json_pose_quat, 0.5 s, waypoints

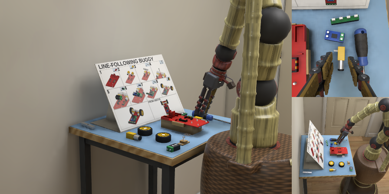R 358 -200 62, 34 0 -94, -1 -100 -1, 35. Camera -536 1262 534, 62 -75 -24, -77 -64 1
{"arm": {"position": [0.358, -0.200, 0.062], "rotation": [0.001, -0.985, 0.008, -0.174], "gripper": 0.035}}

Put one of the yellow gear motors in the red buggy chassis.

{"arm": {"position": [0.370, -0.202, 0.030], "rotation": [-0.004, -0.984, 0.039, -0.173]}}
